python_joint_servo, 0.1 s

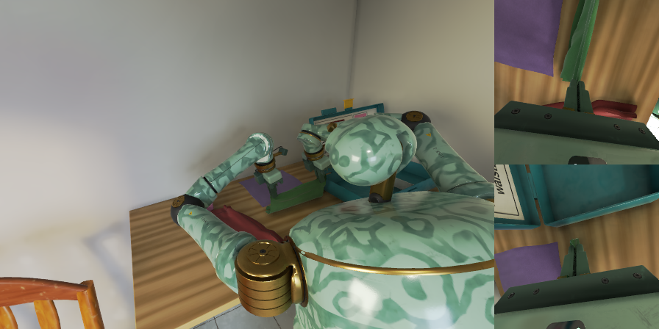R joints 144 12 -112 84 -113 112 -76, 626 -99 97, 18 -31 -93, -96 -26 -10, 2. L joints 109 34 -62 107 133 -126 40, 572 109 98, 16 -22 -96, -96 -24 -10, 2. Torso joints 88. Base. Camera -150 305 544, 91 -14 -40, -18 -98 -8
right.servo_j([2.509, 0.206, -1.954, 1.468, -1.968, 1.955, -1.319])
right.gripper.move(0.002)
left.servo_j([1.901, 0.587, -1.074, 1.872, 2.324, -2.200, 0.692])
left.gripper.move(0.002)
torso.move(0.088)
base.move(0.000, 0.000, 0.000)

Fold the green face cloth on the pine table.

right.servo_j([2.501, 0.255, -1.937, 1.591, -2.003, 1.918, -1.204])
right.gripper.move(0.000)
left.servo_j([1.903, 0.592, -1.109, 1.954, 2.286, -2.195, 0.749])
left.gripper.move(0.000)
